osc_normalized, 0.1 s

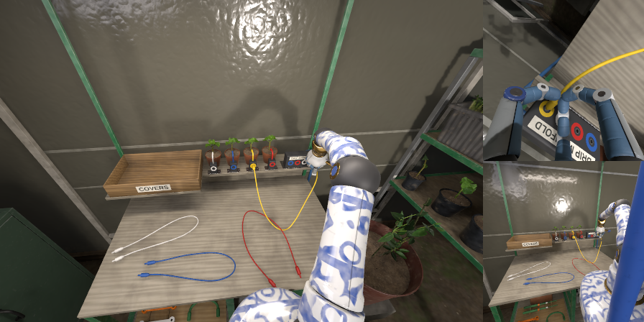R 685 -285 194, 32 -20 -93, -6 97 -23, 0, tips 0 -13 133, 5 2 134, -5 2 134. Base. Camera 26 142 795, 78 -8 -62, -10 -99 0

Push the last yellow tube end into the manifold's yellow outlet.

[0.006, -0.001, 0.007, 0.000, -0.065, 0.016, 0.92, 0.000, 0.012, -0.011, -0.013, -0.006, -0.018, 0.012, -0.006, -0.018, 0.000, 0.000, 0.000]
